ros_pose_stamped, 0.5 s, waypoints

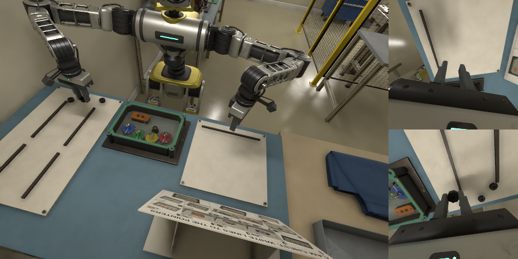R 360 -290 118, 0 0 -100, -14 -99 0, 25. L 374 322 155, 0 0 -100, 90 -43 0, 28. Base. Camera 873 196 692, -63 -3 -77, -17 98 11
right_pose: {position: {x: 0.3597, y: -0.2898, z: 0.1181}, orientation: {x: 0.998, y: -0.070, z: 0.000, w: 0.002}}
right_gripper: {position: 0.0251}
left_pose: {position: {x: 0.3735, y: 0.3225, z: 0.1549}, orientation: {x: -0.844, y: -0.536, z: -0.001, w: 0.002}}
left_gripper: {position: 0.0281}
base: {forward: 0.0000, left: 0.0000, turn_left: 0.000}

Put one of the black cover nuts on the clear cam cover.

right_pose: {position: {x: 0.4126, y: -0.1009, z: 0.1179}, orientation: {x: 0.990, y: 0.141, z: 0.001, w: 0.000}}
right_gripper: {position: 0.0172}
left_pose: {position: {x: 0.3734, y: 0.3226, z: 0.1546}, orientation: {x: -0.844, y: -0.536, z: 0.000, w: 0.001}}
base: {forward: 0.0000, left: -0.0001, turn_left: 0.000}
